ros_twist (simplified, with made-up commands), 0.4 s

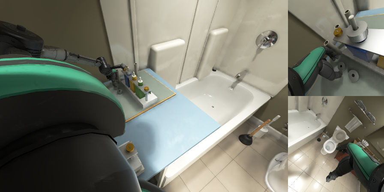R 424 -420 512, 0 0 -100, 100 0 0, 96, tips 15 -12 123, 21 106 124, 4 106 125, -13 107 122, -28 104 102. L 332 706 66, 0 -1 -100, -58 -81 1, 46, tips 15 -16 124, 24 -77 126, 7 -77 125, -10 -40 66, -22 -39 60. Base. Head 50 42. Camera 69 64 555, 46 56 -69, 76 -65 -3

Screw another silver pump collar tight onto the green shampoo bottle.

right_twist: {linear: {x: 0.000, y: 0.000, z: 0.000}, angular: {x: 0.00, y: 0.00, z: 0.00}}
right_gripper: {position: 0.096}
right_thumb: {thumb_x: 0.000, thumb_y: 0.000, thumb_z: 0.000}
right_index: {index_x: 0.000, index_y: 0.000, index_z: 0.000}
right_middle: {middle_x: 0.000, middle_y: 0.000, middle_z: 0.000}
right_ring: {ring_x: 0.000, ring_y: 0.000, ring_z: 0.000}
right_little: {little_x: 0.000, little_y: 0.000, little_z: 0.000}
left_twist: {linear: {x: -0.001, y: -0.001, z: -0.028}, angular: {x: 0.00, y: 0.00, z: 0.00}}
left_gripper: {position: 0.046}
left_thumb: {thumb_x: 0.000, thumb_y: 0.000, thumb_z: 0.000}
left_index: {index_x: 0.000, index_y: 0.000, index_z: 0.000}
left_middle: {middle_x: 0.000, middle_y: 0.000, middle_z: 0.000}
left_ring: {ring_x: 0.000, ring_y: 0.000, ring_z: 0.000}
left_little: {little_x: 0.000, little_y: 0.000, little_z: 0.000}
cmd_vel: {linear: {x: 0.000, y: 0.000}, angular: {z: 0.000}}
head: {pan: 0.00, tilt: 0.00}
